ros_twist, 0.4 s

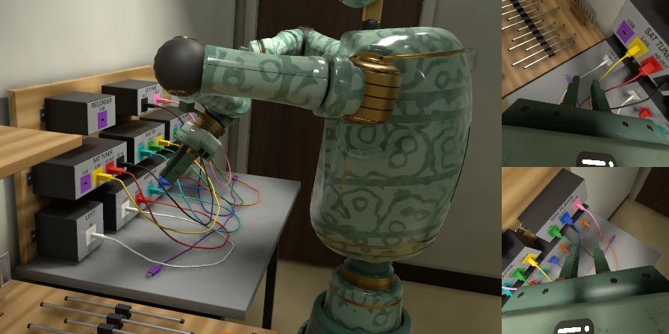R 447 -295 289, 52 -44 -73, -65 -76 -1, 26. L 450 171 199, 48 46 -74, 69 -72 0, 23. Base. Camera 82 1110 531, 19 -94 -29, -97 -22 7

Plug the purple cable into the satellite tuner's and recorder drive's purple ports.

right_twist: {linear: {x: -0.029, y: -0.178, z: -0.165}, angular: {x: 0.02, y: 0.01, z: -0.67}}
right_gripper: {position: 0.026}
left_twist: {linear: {x: -0.032, y: 0.099, z: -0.082}, angular: {x: 0.00, y: 0.00, z: 0.73}}
left_gripper: {position: 0.023}
cmd_vel: {linear: {x: 0.000, y: 0.000}, angular: {z: 0.000}}
